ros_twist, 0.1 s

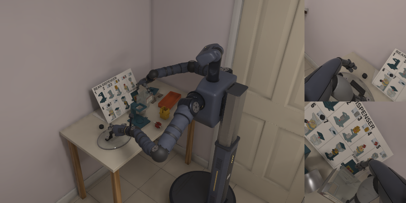R 658 -74 174, 3 -21 -98, 99 12 0, 96, tips 15 -12 123, 23 106 124, 6 106 125, -10 40 66, -22 39 60. L 519 368 177, 64 -61 -47, -69 -73 0, 78, tips 15 -1 125, 24 -93 126, 7 -93 126, -10 -40 66, -21 -39 60. Base. Camera -615 1427 1441, 51 -64 -57, -78 -62 0

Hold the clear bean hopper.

right_twist: {linear: {x: 0.000, y: -0.017, z: -0.088}, angular: {x: 0.01, y: 0.06, z: 0.00}}
right_gripper: {position: 0.096}
right_thumb: {thumb_x: 0.000, thumb_y: 0.000, thumb_z: 0.000}
right_index: {index_x: 0.000, index_y: 0.000, index_z: 0.000}
right_middle: {middle_x: 0.000, middle_y: 0.000, middle_z: 0.000}
right_ring: {ring_x: 0.000, ring_y: 0.000, ring_z: 0.000}
right_little: {little_x: 0.000, little_y: 0.000, little_z: 0.000}
left_twist: {linear: {x: 0.000, y: 0.000, z: 0.000}, angular: {x: 0.00, y: 0.00, z: 0.00}}
left_gripper: {position: 0.077}
left_thumb: {thumb_x: 0.000, thumb_y: 0.000, thumb_z: 0.000}
left_index: {index_x: 0.000, index_y: 0.000, index_z: 0.000}
left_middle: {middle_x: 0.000, middle_y: 0.000, middle_z: 0.000}
left_ring: {ring_x: 0.000, ring_y: 0.000, ring_z: 0.000}
left_little: {little_x: 0.000, little_y: 0.000, little_z: 0.000}
cmd_vel: {linear: {x: 0.000, y: 0.000}, angular: {z: 0.00}}
